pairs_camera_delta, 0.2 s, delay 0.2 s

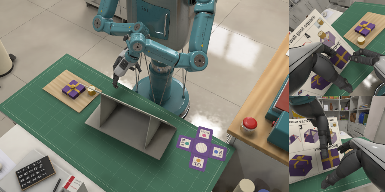R -78 -121 1377, 16 98 15, -93 20 -31, 96, tips 15 -12 123, 21 106 124, 4 106 125. L -97 -93 1326, 8 36 93, 71 -68 21, 96, tips 15 12 123, 21 -106 124, 4 -106 125. Base. Camera 1916, -1 -62 -78

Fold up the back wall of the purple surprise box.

R: position x=+1 y=+0 z=+0 thumb thumb_x=+0 thumb_y=+0 thumb_z=+0 index index_x=+0 index_y=+0 index_z=+0 middle middle_x=+0 middle_y=+0 middle_z=+0 | L: position x=+1 y=+0 z=+0 | base forward=+22 left=+78 turn_left=+14.0
